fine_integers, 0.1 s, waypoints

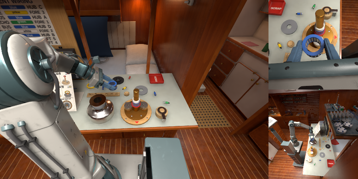R 55 -403 249, -71 -19 -68, -25 97 -1, 48. Base. Head -89 43. Camera -75 67 653, 2 -73 -68, -100 -2 0
5530,-40266,24934,2842,-23000,1380,4826,0,0,0,-15499,7516

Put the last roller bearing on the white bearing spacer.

-4220,-40454,25415,1937,-22988,970,3847,-62,0,8,-15460,7513
